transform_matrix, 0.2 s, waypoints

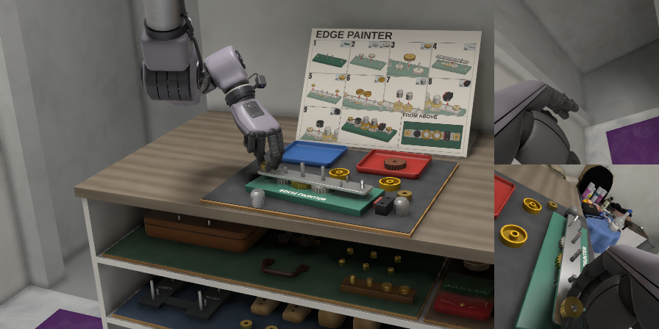R 403 -326 64, 0 0 -100, -74 -68 0, 19, tips 14 30 124, 22 64 125, 5 62 125, -12 42 56, -28 40 51. L 593 425 230, 0 0 -100, -100 0 0, 96, tips 15 12 123, 26 -105 124, 5 -106 125, -16 -106 122, -40 -102 103. Base. Camera -985 -478 599, 92 13 -36, 11 -99 -7
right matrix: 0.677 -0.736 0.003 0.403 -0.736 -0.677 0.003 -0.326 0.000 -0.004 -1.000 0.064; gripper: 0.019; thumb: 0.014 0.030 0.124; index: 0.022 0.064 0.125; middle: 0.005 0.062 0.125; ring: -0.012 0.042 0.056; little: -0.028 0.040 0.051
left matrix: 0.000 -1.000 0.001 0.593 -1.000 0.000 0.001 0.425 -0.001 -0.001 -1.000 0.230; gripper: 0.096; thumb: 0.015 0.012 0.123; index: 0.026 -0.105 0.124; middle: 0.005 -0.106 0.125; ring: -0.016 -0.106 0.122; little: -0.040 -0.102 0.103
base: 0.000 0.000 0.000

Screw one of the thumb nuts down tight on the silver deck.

right matrix: 0.601 -0.800 0.001 0.402 -0.800 -0.601 0.000 -0.327 0.001 0.000 -1.000 0.065; gripper: 0.004; thumb: 0.018 0.049 0.118; index: 0.021 0.054 0.122; middle: 0.005 0.054 0.121; ring: -0.012 0.043 0.056; little: -0.027 0.039 0.052
left matrix: 0.000 -1.000 -0.001 0.592 -1.000 0.000 0.000 0.425 0.000 0.001 -1.000 0.230
